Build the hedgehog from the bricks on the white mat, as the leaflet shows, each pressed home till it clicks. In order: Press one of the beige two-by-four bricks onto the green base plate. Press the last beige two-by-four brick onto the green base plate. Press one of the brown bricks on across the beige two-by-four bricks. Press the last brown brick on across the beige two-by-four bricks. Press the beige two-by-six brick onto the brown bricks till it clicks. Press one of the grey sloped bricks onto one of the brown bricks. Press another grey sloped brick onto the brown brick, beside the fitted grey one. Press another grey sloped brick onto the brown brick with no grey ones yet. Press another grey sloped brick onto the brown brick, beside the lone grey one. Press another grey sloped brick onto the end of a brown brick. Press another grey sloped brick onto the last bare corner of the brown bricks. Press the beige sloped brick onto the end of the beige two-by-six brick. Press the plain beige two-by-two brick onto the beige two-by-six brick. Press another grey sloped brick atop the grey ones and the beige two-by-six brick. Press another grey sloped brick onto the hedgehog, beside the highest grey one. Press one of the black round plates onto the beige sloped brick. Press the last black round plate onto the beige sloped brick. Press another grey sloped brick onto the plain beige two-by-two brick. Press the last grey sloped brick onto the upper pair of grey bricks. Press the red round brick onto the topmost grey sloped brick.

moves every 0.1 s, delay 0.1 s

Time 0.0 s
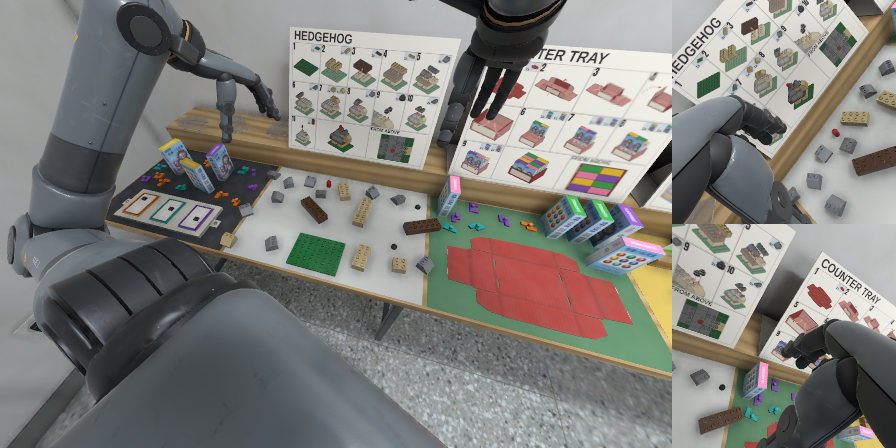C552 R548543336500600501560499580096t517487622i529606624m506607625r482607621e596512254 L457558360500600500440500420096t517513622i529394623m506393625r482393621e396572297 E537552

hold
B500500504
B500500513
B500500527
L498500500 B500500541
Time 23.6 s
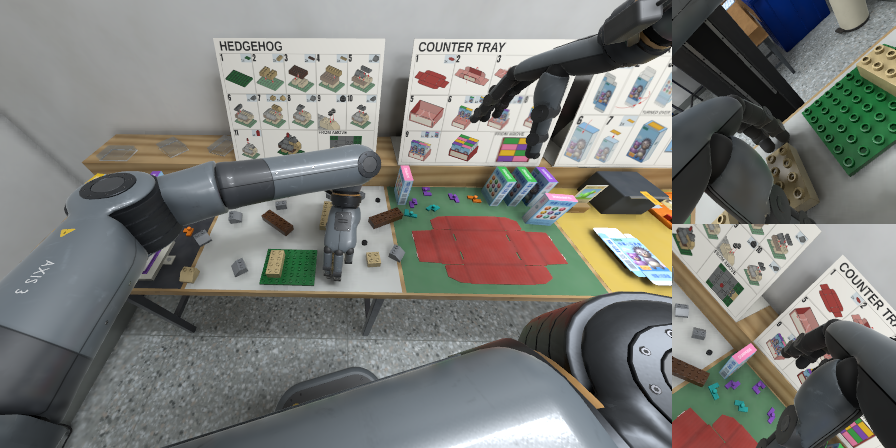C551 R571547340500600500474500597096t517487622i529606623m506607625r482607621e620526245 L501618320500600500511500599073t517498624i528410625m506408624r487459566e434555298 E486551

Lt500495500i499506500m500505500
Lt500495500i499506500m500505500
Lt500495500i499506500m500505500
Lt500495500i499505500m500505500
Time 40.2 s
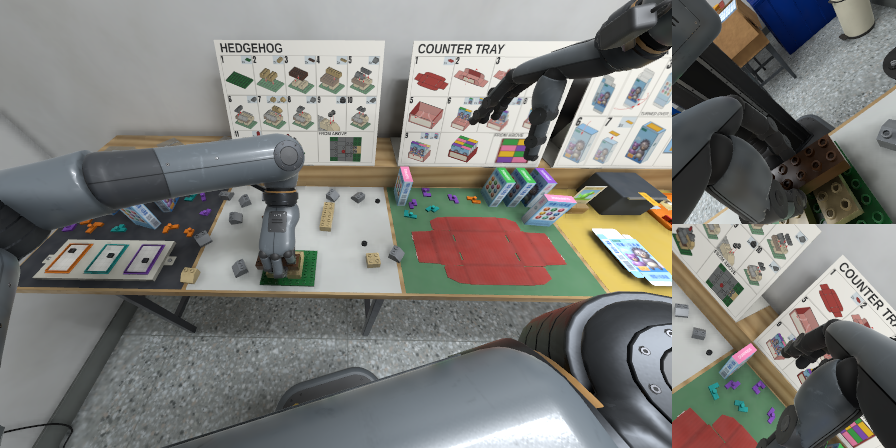C551 R571548340500600500474500597096t517487622i529606623m506607625r482607621e620526244 L470610312500600500503500600026t517477623i525434625m506434624r487458556e405544287 E486551

L501505497498499503500
L501505498499499502500
L500505500
L500504500
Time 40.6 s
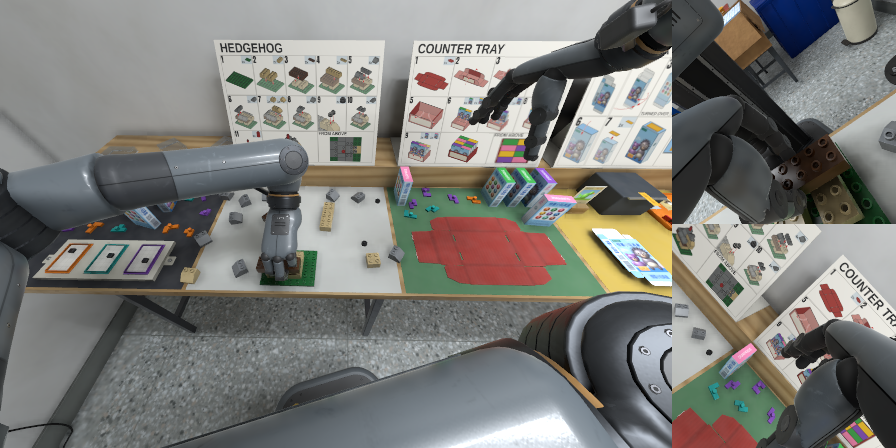C551 R571548340500600500474500597096t517487622i529606623m506607625r482607621e620526244 L471612311497600498503502600026t517477623i525434625m506434624r487458556e406545288 E486551

L500503500
hold
hold
L500504500t503478494i499512496m500509496r500499500
L500507500t504471491i499515495m500512495
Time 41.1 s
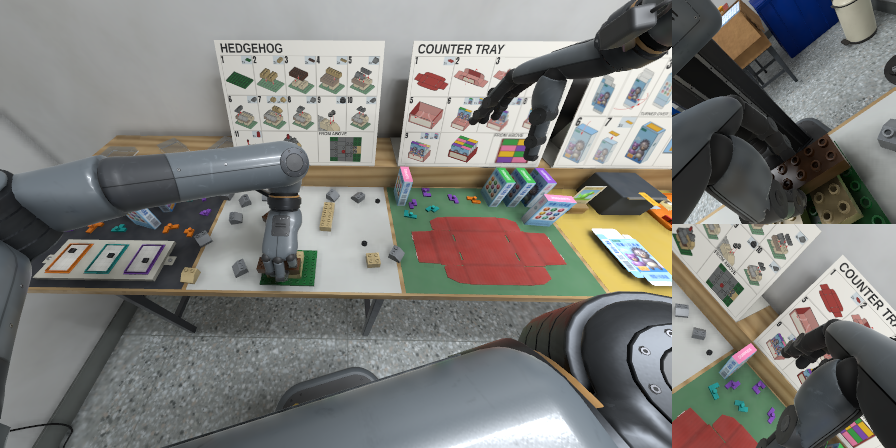C551 R571548340500600500474500597096t517487622i529606623m506607625r482607621e620526244 L471613311497600498503502600026t517477623i525434625m506434624r486458556e406546288 E486551

L500508500i499516495
L500510500t504470490
L499513500499500500500
L499514500t503471491m500513496
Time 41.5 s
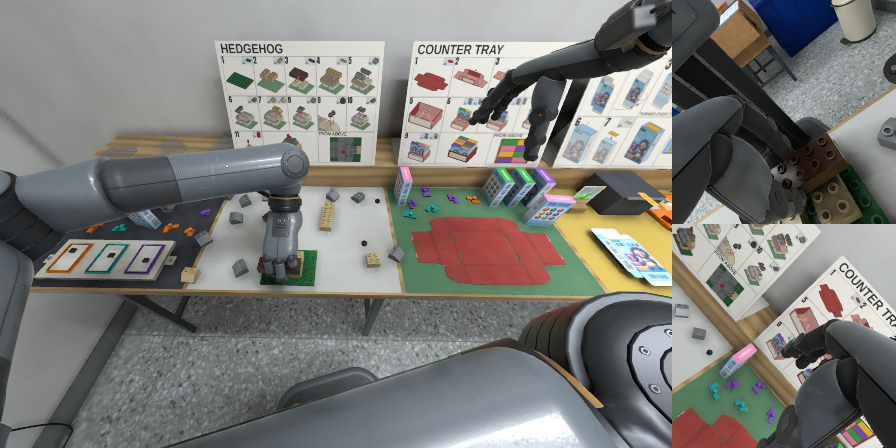C551 R571548340500600501474499597096t517487622i529606623m506607625r482607621e620526245 L471613312497600499503501600025t517476623i525435625m506434623r486457556e406546289 E486551

L500512500
L499512500
hold
hold
hold
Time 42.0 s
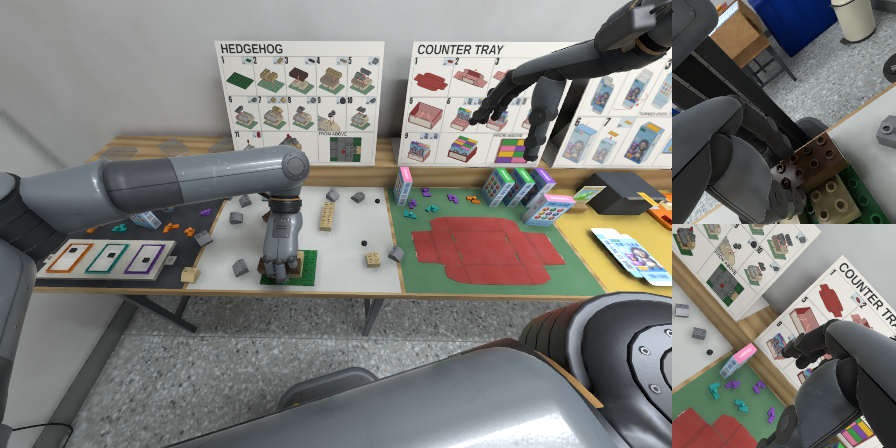C551 R571548340500600500474499597096t517487622i529606623m506607625r482607621e620526245 L471614312497600498503502600025t517476623i525435625m506434624r486457556e406547289 E486551

L499506500t501485497i499508498m500506498
L500501500t501500500i500501500m500501500
L500500500t500501500i500499500m500499500
Lt500501500i500498500m500499500
Lt500501500i500498500m500498500
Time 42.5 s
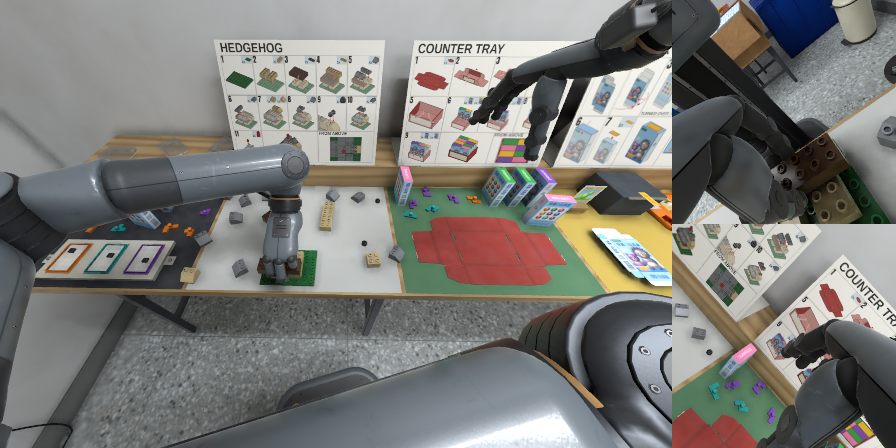C551 R571548340500600500474500597096t517487622i529606623m506607625r482607621e620526244 L471614311497600498503502600029t517479623i525433625m506433624r486457556e406547288 E486551

Lt500502500i500497500m500497500
Lt500507500i501490500m500491500r500501504
L500497500t500513500i501486500m500486501r500502506e501496501
L500491500t500515500i502483500m500483501r500503507e500493500
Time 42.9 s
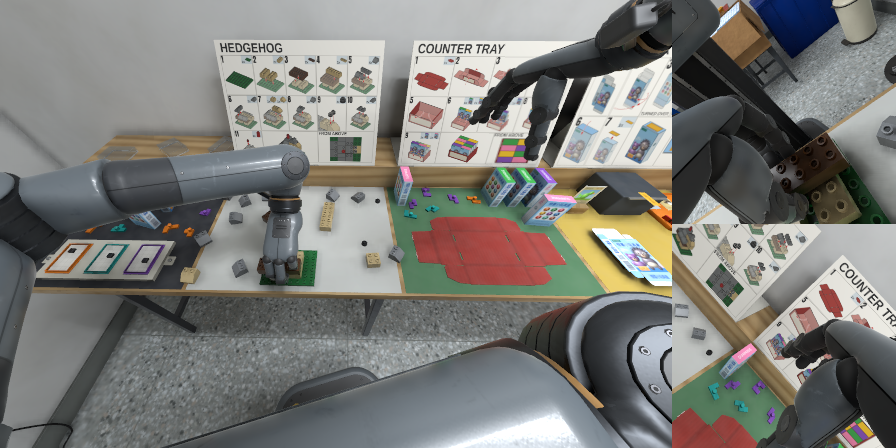C551 R571548340500600500474500597096t517487622i529606623m506607625r482607621e620526244 L471613311497600498503502600044t517485624i526424625m506424624r487458560e407546288 E486551

L500485500t500517500i502482500m500482500r500501506e499491499
L499485502t500517500i501485500m500482500
L498487505500499500500t500515499i502483499m500482500r500500503
L497489512500495500500t500512498i501487498m500486500
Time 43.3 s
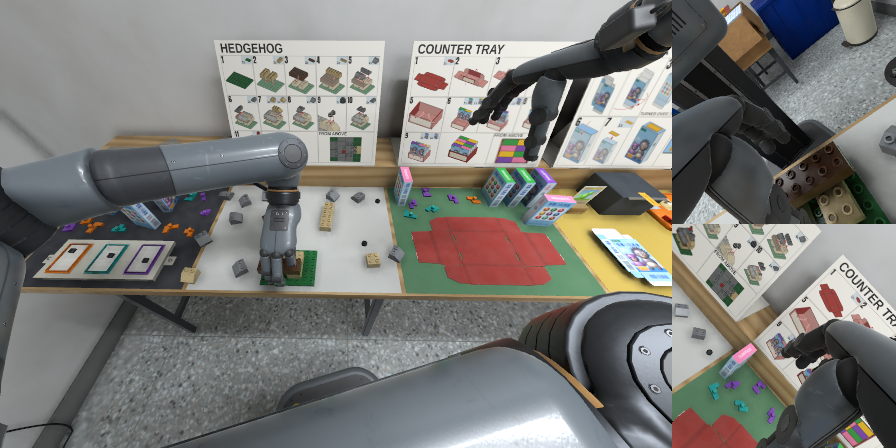C551 R571548340500600500474500597096t517487622i529606623m506607625r482607621e620526244 L470608312497600498502502600088t517506624i528402625m506401625r487459566e406543288 E486551

L495491518500491500500
L494493521500487500500
L494496522500484499500
L494499523501483499500e500497500
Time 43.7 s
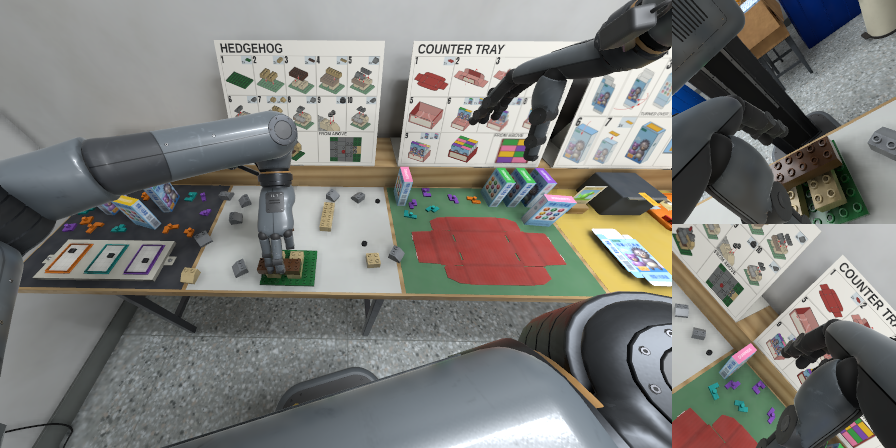C551 R571548340500600500474500597096t517487622i529606623m506607625r482607621e620526244 L468604321498600497483502599096t517513622i529398625m506394625r487460567e406543288 E486551

L494499523501483500500e501498501
L494499522501484500500e500501500
L494501521501484499500e500503501
L494501521501483499500e500502501
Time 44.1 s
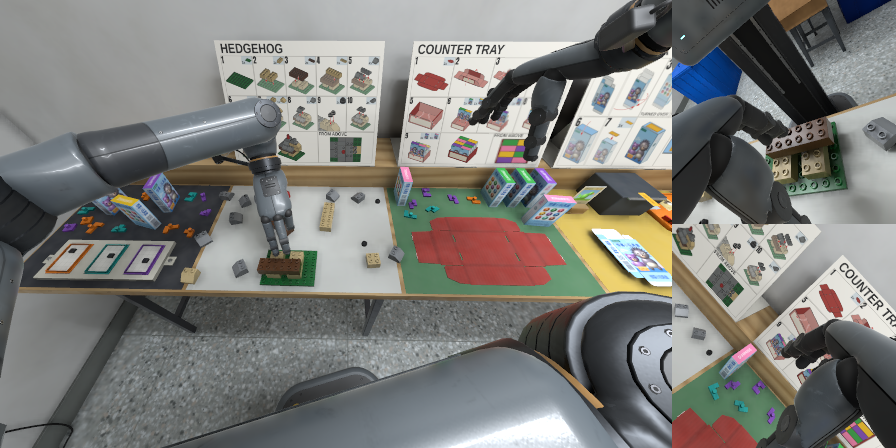C551 R571548340500600500474500597096t517487622i529606623m506607625r482607621e620526244 L466604330499600498462501593096t517513622i529398625m506393625r487460567e406542288 E486551

L494501521501483500500
L494502520501483500500
L495503520501484500500
L494504520501484500500
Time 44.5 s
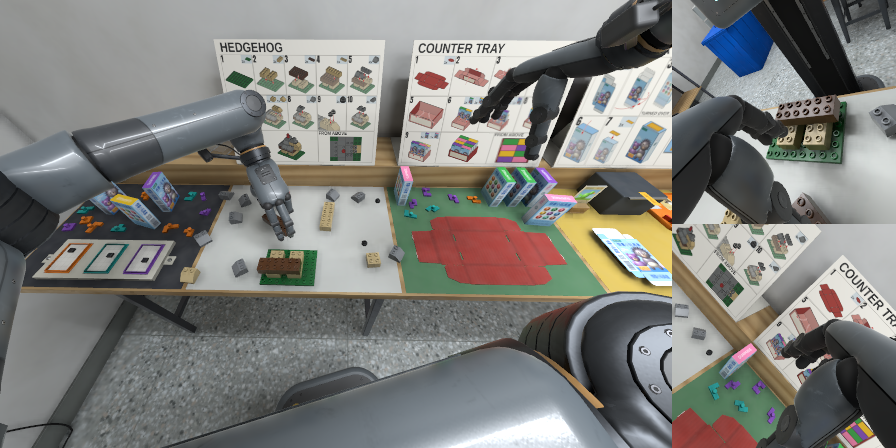C551 R571547340500600500474500597096t517487622i529606623m506607625r482607621e620526244 L463605339500600498440501580096t517513622i529398625m506393625r487460567e406543288 E486551

L495505520501484500500
L495507518501485500500
L496509515501488500500e502502502
L497510509e502503501
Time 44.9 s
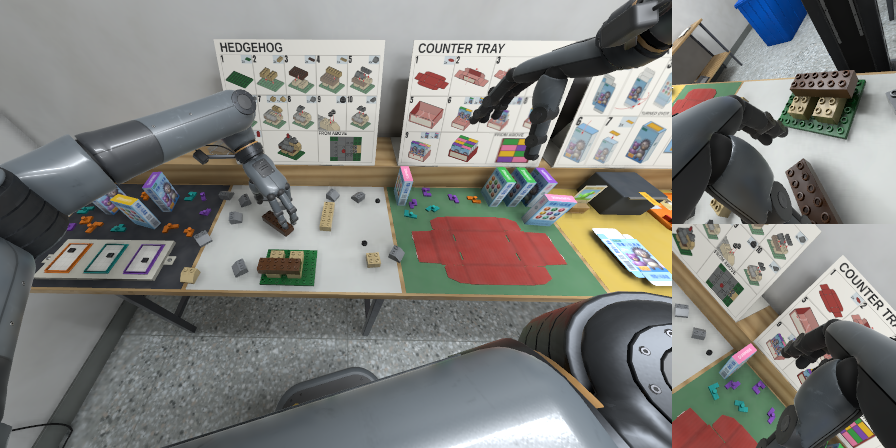C551 R571547340500600500474500597096t517487622i529606623m506607625r482607621e620526244 L461607348500600499423500564096t517513622i529398625m506393625r487460567e407545288 E486551

L499508504500498500500e502504502
Re499497499 L500505501e501502500
Le500501500
hold
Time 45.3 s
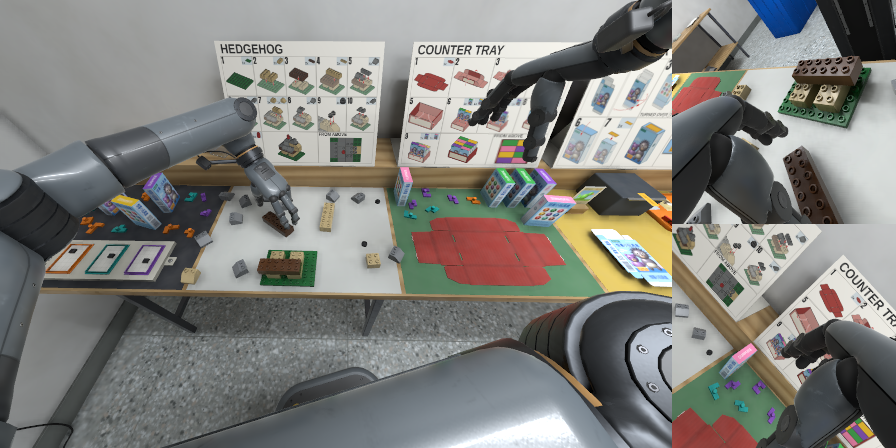C551 R571548340500600500474500597096t517487622i529606623m506607625r482607621e620526244 L461611349500600499421500561096t517513622i529398625m506393625r487460567e408547289 E486551

hold
L498510500501501499500
L497520500501502499500
L497521500
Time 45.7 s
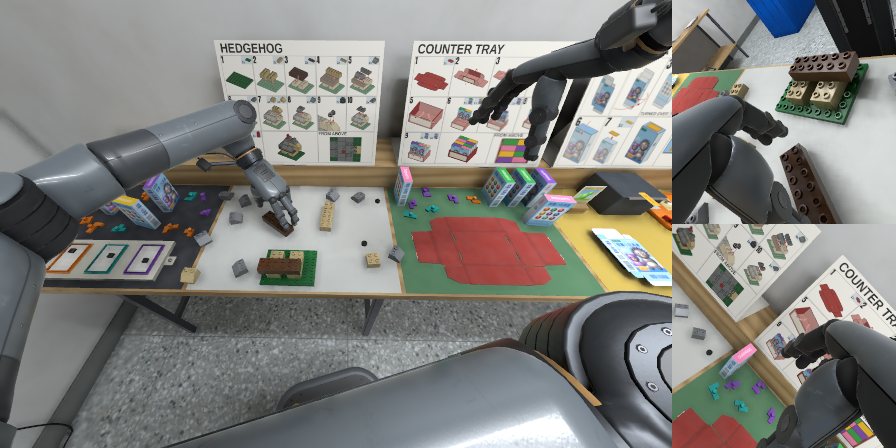C551 R571548340500600500474500597096t517487622i529606623m506607625r482607621e620526244 L460614350500600500421500562096t517513622i529398625m506393625r487460567e408548289 E486551

L499516501e502504500
Re501503502 L500512500
L500508500i500496499
L500505500i500496499
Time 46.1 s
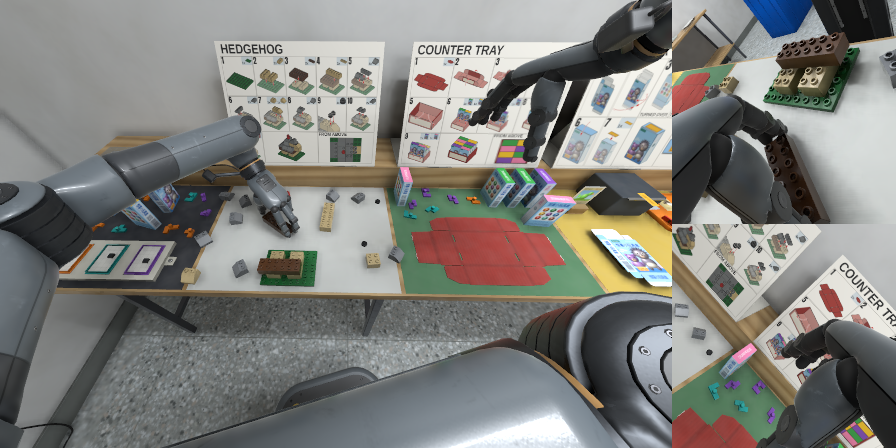C551 R571548340500600500474500597096t517487622i529606623m506607625r482607621e620526244 L460620350501600500422501562096t517513622i529396624m506393625r487460567e409551290 E486551

Li500496499
hold
Li500501500
hold
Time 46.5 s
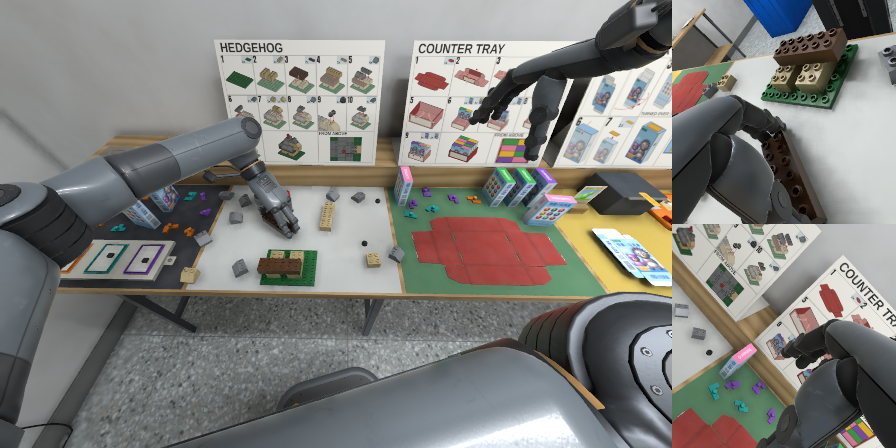C551 R571548340500600500474500597096t517487622i529606623m506607625r482607621e620527244 L460621350501600500422500562096t517513622i529394623m506393625r487460567e409552290 E486551

hold
Li500497499
hold
Lt500495502i500499500m500504500
hold
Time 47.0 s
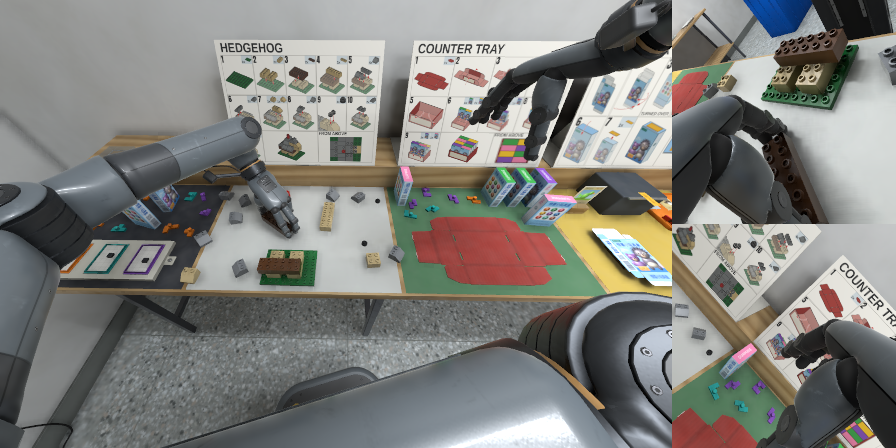C551 R571548340500600500474500597096t517487622i529606623m506607625r482607621e620527244 L460621350501600500422500562096t517513622i529394624m506394625r487460567e409552290 E486551

Li500501500m500505500
Lt500502500i500499500m500505500
hold
Lt500492502i500505502m500501500
